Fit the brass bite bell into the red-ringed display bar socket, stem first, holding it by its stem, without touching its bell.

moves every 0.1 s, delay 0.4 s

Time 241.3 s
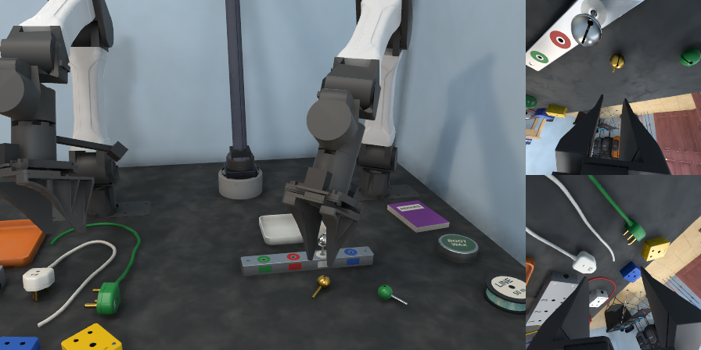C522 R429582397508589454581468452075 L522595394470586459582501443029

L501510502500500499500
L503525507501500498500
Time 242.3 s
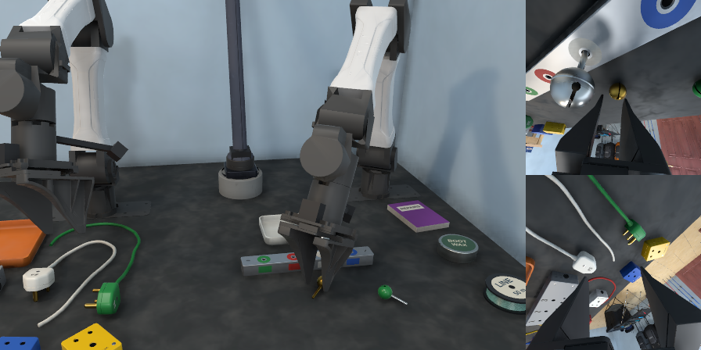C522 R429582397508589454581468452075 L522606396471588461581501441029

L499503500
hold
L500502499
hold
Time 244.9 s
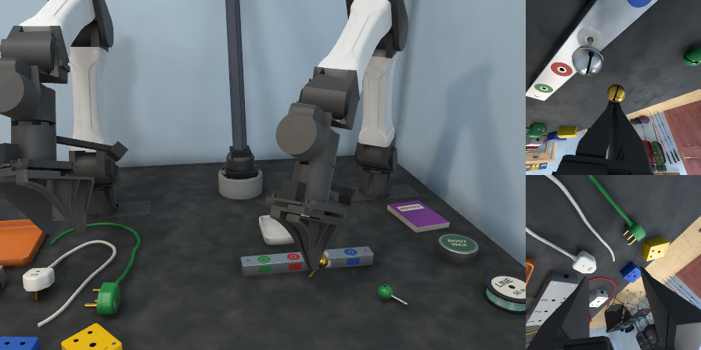C522 R429582397508589454581468452075 L520597399484590460567481428003

L495495511505518477500
L495495510505518477500
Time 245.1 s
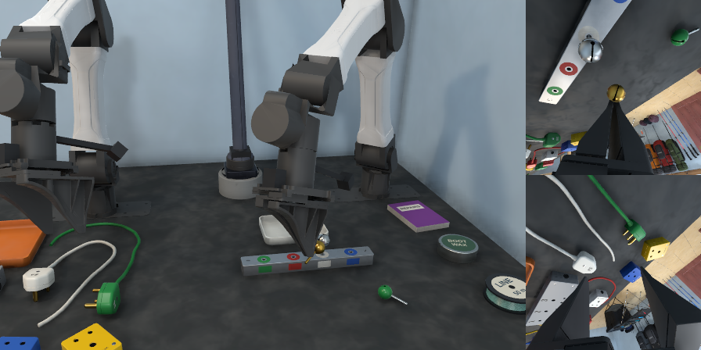C522 R429582397508589454581468452075 L519594401490592461557473423003

L496496509505518477500
L496497509505518476500
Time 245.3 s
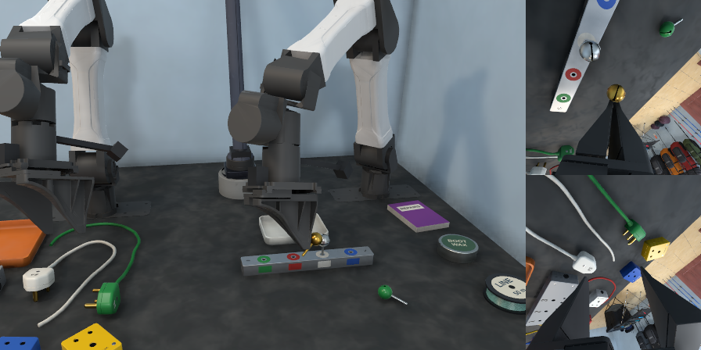C522 R429582397508589454581468452075 L518592404503593464538466414003

L496499509506518476500
L495500509507518477500
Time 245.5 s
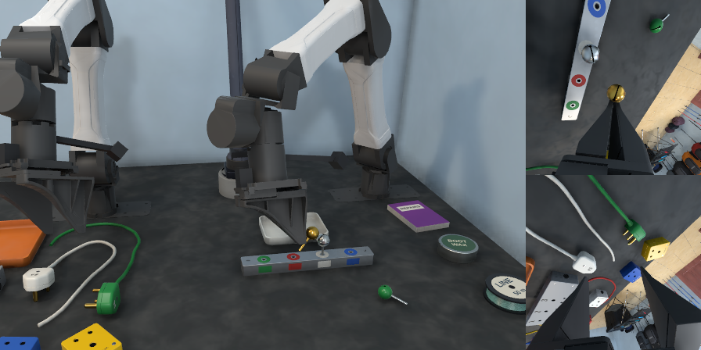C522 R429582397508589454581468452075 L517592406514593466522464409003

L496501508507517477500
L496502508507517477500
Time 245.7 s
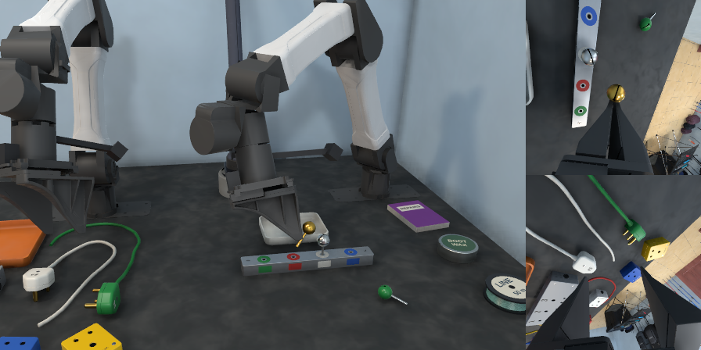C522 R429582397508589454581468452075 L517591407522592467509464407003

L496503508508517477500
L496504507508515478500
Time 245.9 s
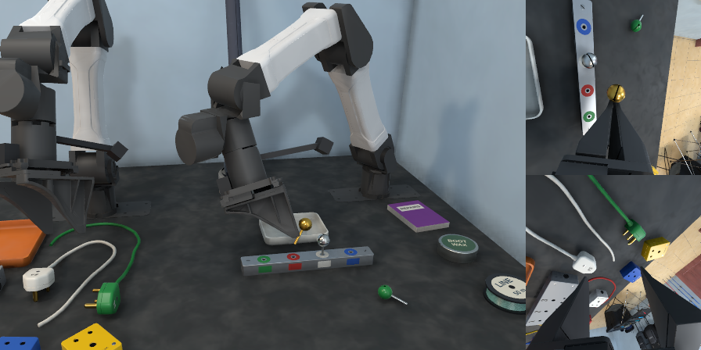C522 R429582397508589454581468452075 L516591409535588467488470405003

L496505506507513480500
L497506505506510485500
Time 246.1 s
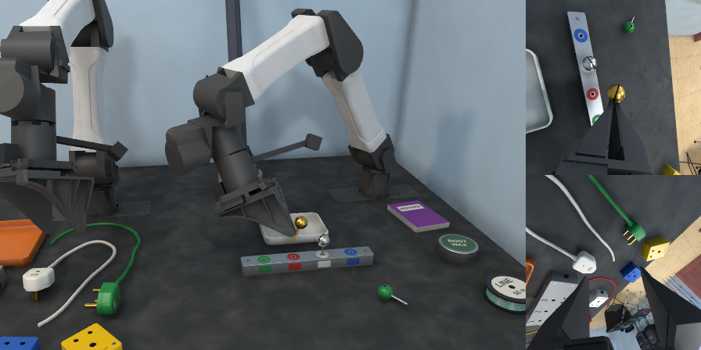C522 R429582397508589454581468452075 L515591410542585467477475406003

L498506504505507489500
L498504502
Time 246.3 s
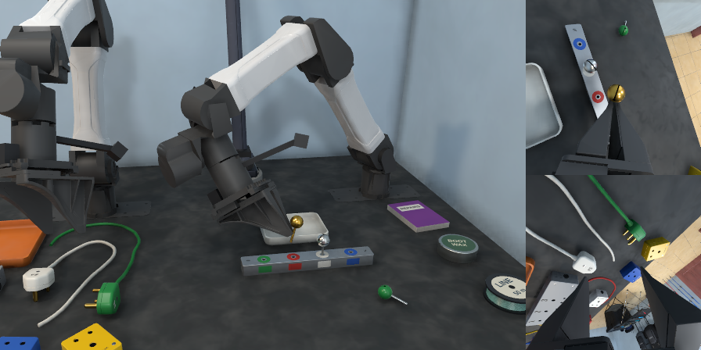C522 R429582397508589454581468452075 L514592412551579466463485408003

L499502501501502497500
hold
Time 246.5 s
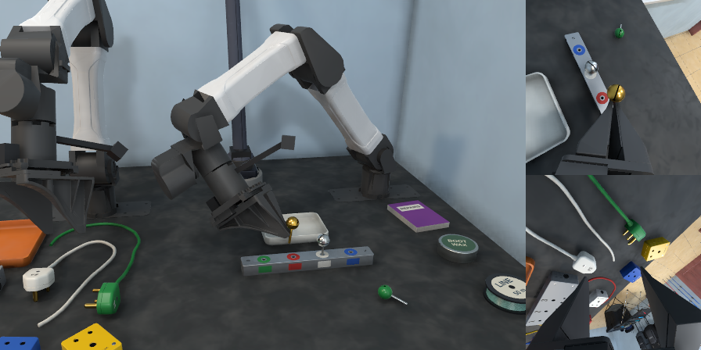C522 R429582397508589454581468452075 L514593414558573465453495412003

hold
L505509502503501497500
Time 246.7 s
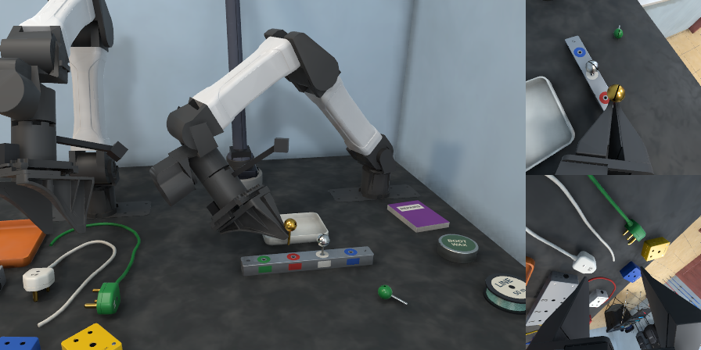C522 R429582397508589454581468452075 L513594414561571465451499413003

L509517503506502496500
L508519504506502497500
L505514501505501498500
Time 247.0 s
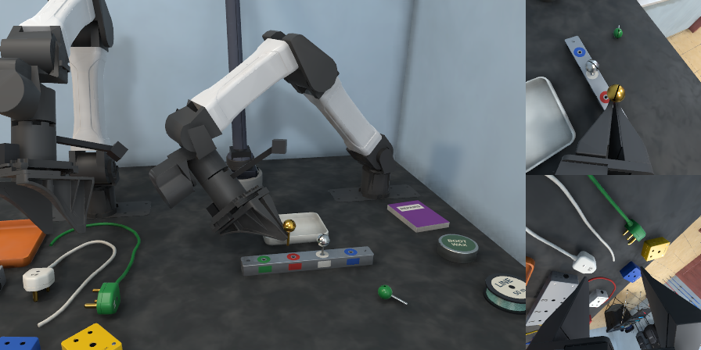C522 R429582397508589454581468452075 L513594414561571465450499413003

L503508500
hold
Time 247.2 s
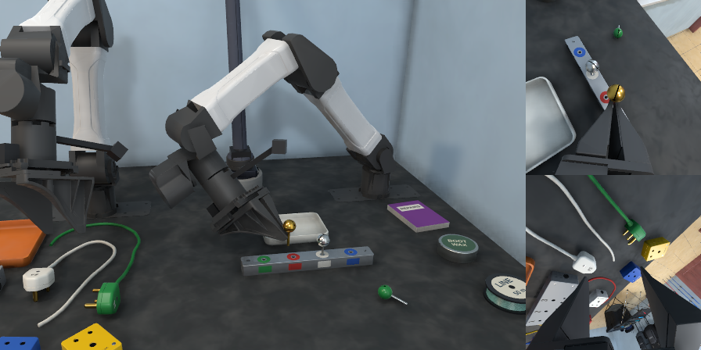C522 R429582397508589454581468452075 L515596414562571466450502413003

hold
L501506499
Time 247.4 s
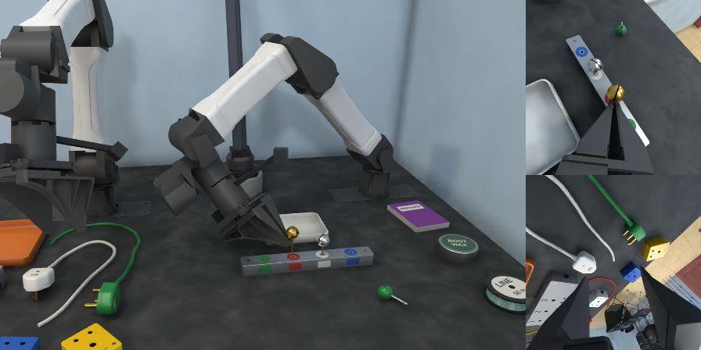C522 R429582397508589454581468452075 L516599415562571468449506414003

L501508499
L501510500
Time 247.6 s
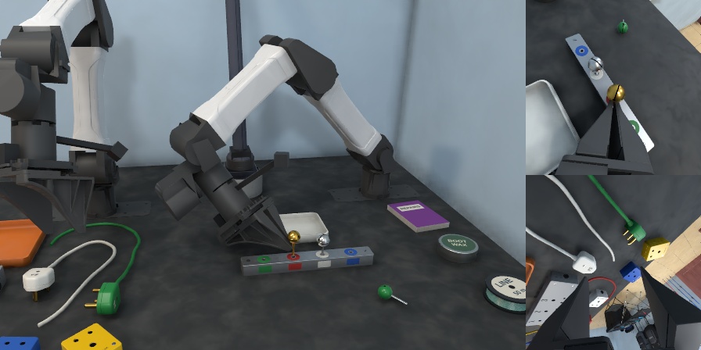C522 R429582397508589454581468452075 L516600415563571469449508415003

L501510501
L502510502
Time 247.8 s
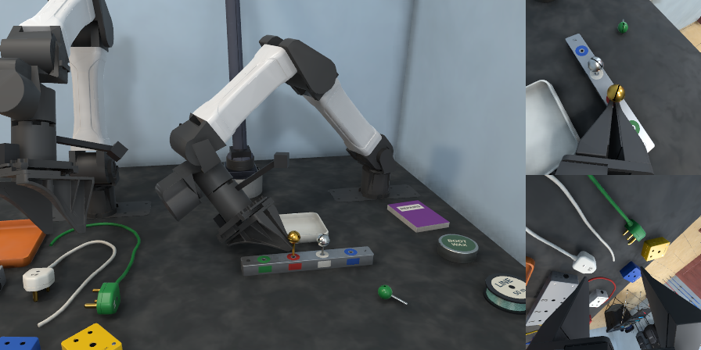C522 R429582397508589454581468452075 L516600415563571468449508415003

L502512502
hold
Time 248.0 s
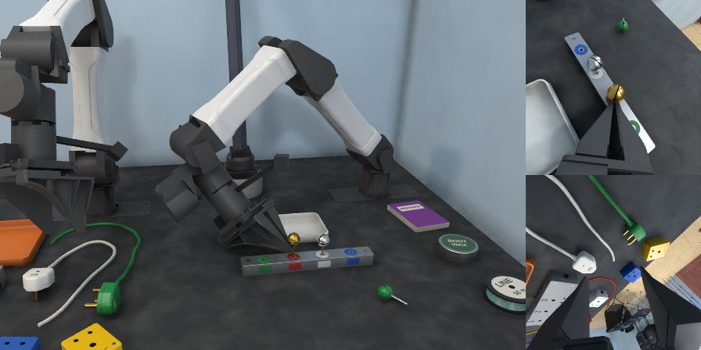C522 R429582397508589454581468452075 L516601415563571469449508415003

hold
L502512502501499501517
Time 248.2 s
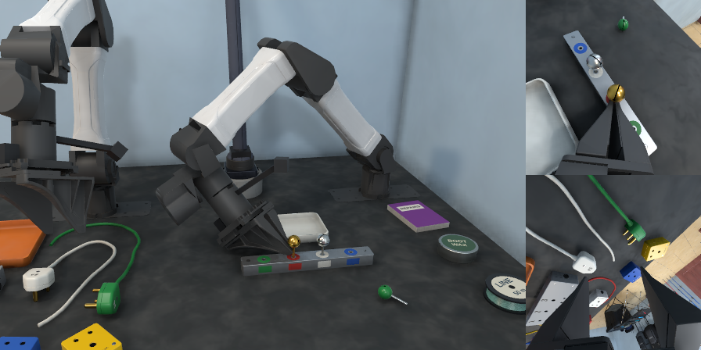C522 R429582397508589454581468452075 L516602415563571468448508415003

hold
hold
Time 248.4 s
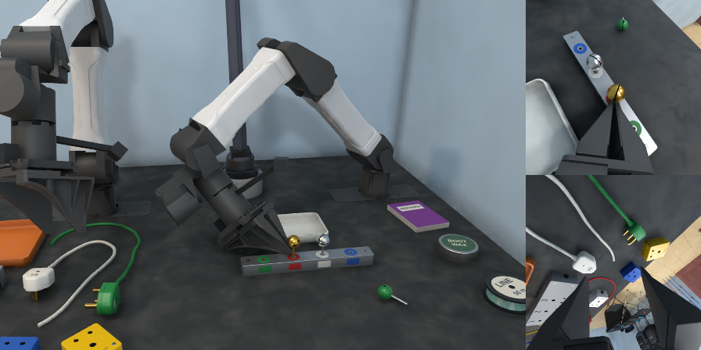C522 R429582397508589454581468452075 L516602415563570467448508415003

hold
L498511500
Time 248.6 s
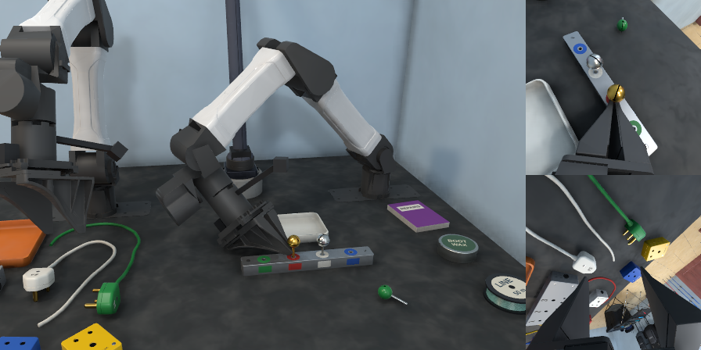C522 R429582397508589454581468452075 L516602415563570467448508415003

L493503502
L488494504501498504500
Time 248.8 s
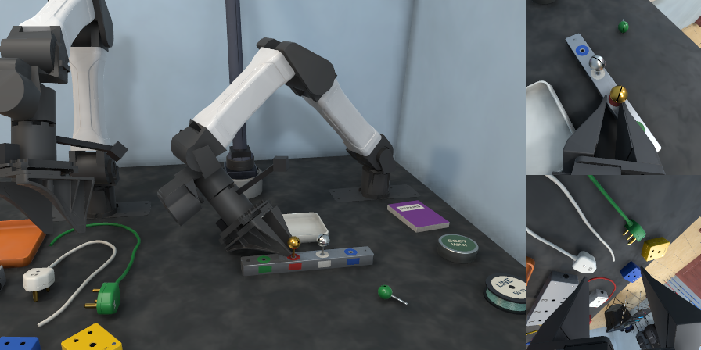C522 R429582397508589454581468452075 L517602416564569467447509415020

L482483506499499506500
L476475510496500509510
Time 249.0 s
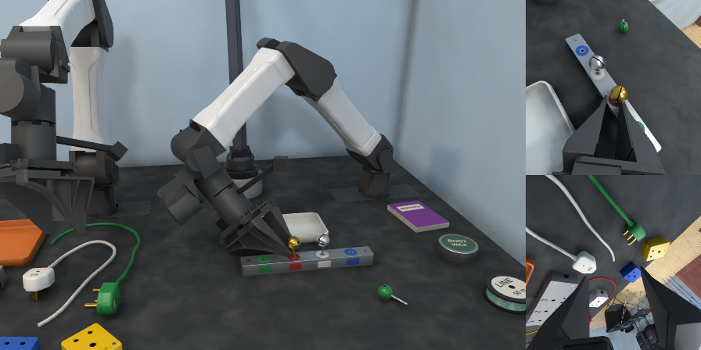C522 R429582397508589454581468452075 L517602416564569467447509415020

L474467511493500514500
L476462510492500517520
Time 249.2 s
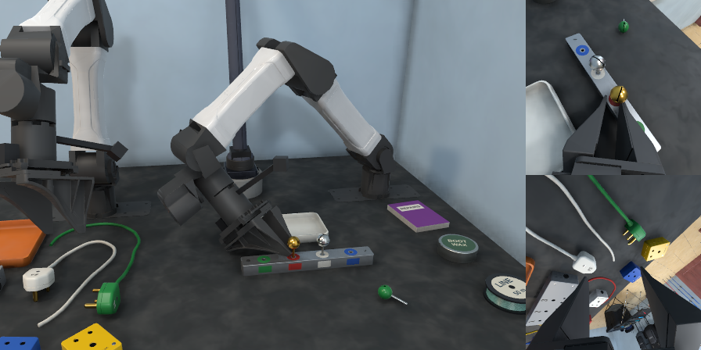C522 R429582397508589454581468452075 L515601416563570468448508415020

L483465507493500515500
L489474505495500510500
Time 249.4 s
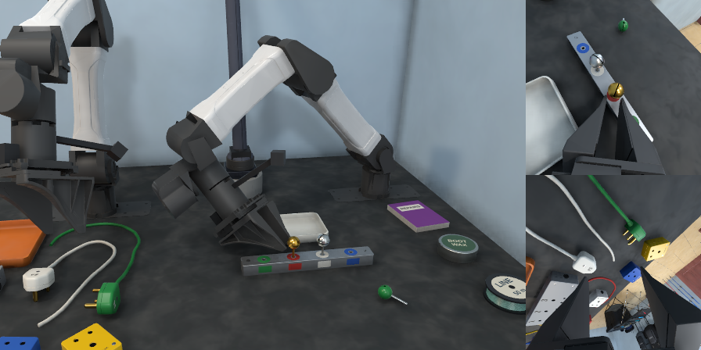C522 R429582397508589454581468452075 L513598417562572468448506415020

L495486504497499505500
hold
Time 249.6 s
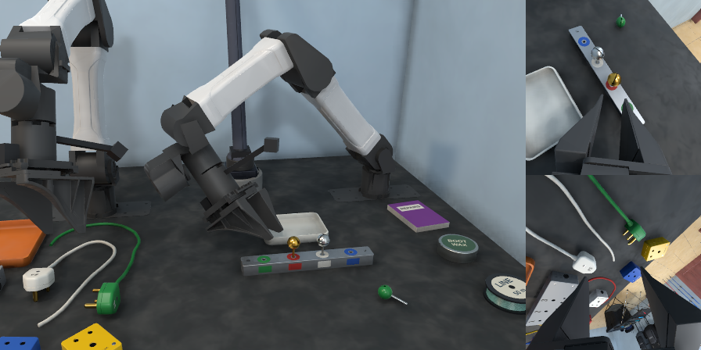C522 R429582397508589454581468452075 L508593419556575465448499415030

L499497502500500501500
hold
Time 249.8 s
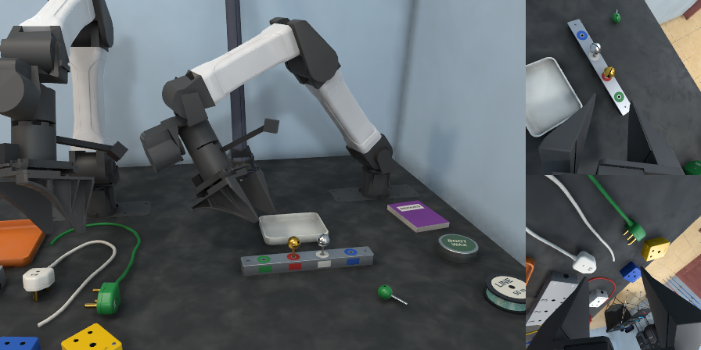C522 R429582397508589454581468452075 L504586420547579460448488415050

L500497501
hold
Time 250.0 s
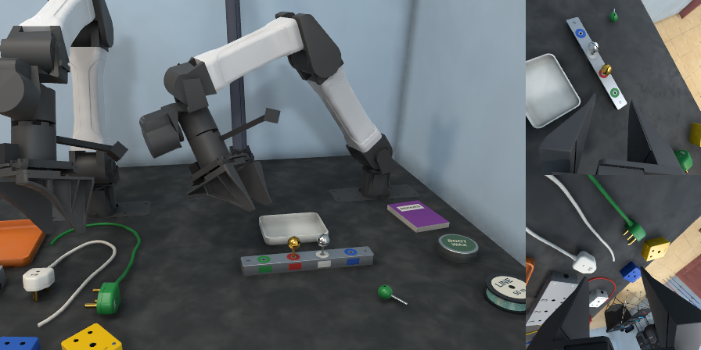C522 R429582397508589454581468452075 L503583421545579459450484415050

hold
hold
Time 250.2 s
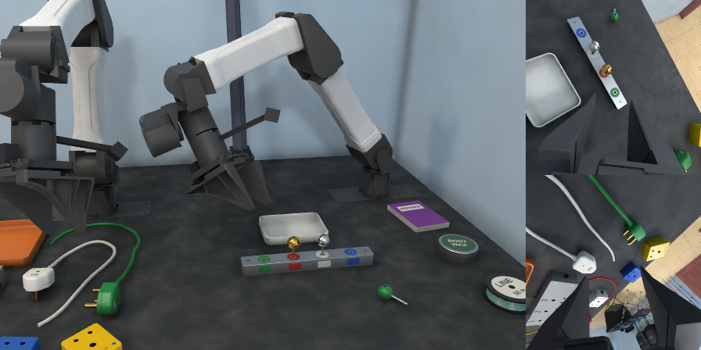C522 R429582397508589454581468452075 L503583421544580459449484415050

hold
hold
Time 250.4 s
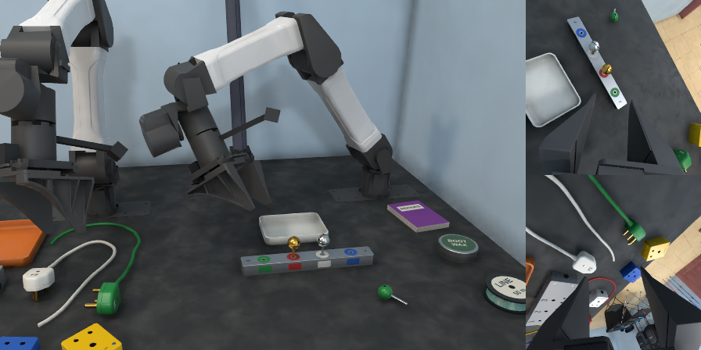C522 R429582397508589454581468452075 L503583421544580459450484415050

hold
hold
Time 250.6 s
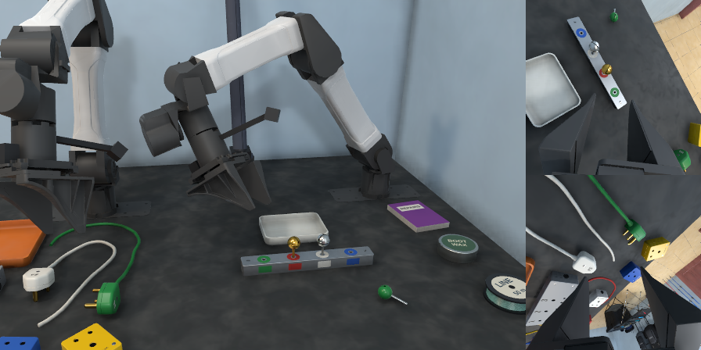C522 R429582397508589454581468452075 L503583421544580459450484415050

hold
hold
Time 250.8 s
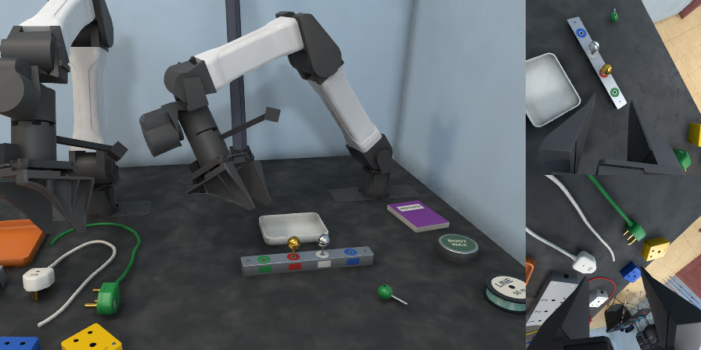C522 R429582397508589454581468452075 L503583421544580459450484415050

hold
hold
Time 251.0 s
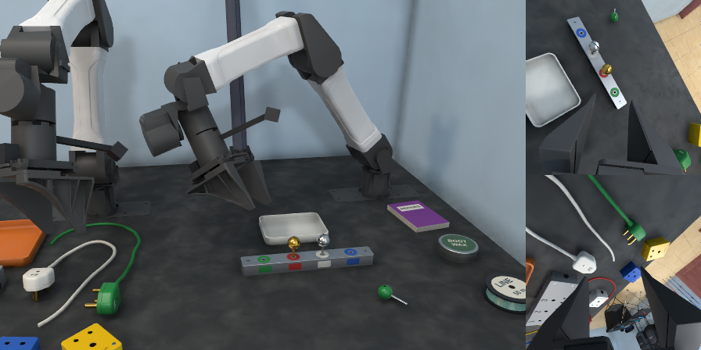C522 R429582397508589454581468452075 L503583421544580459450484415050

hold
hold
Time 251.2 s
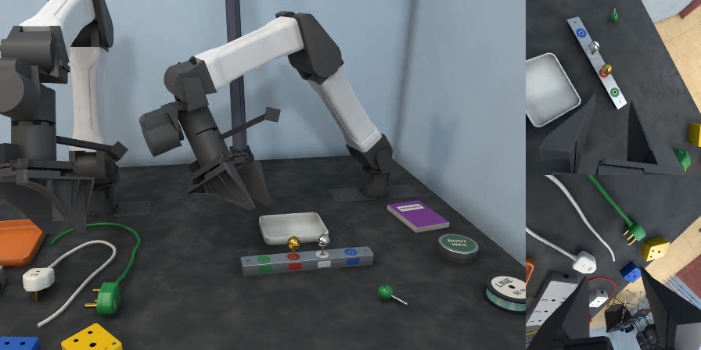C522 R429582397508589454581468452075 L503583421544580459450484415050

done
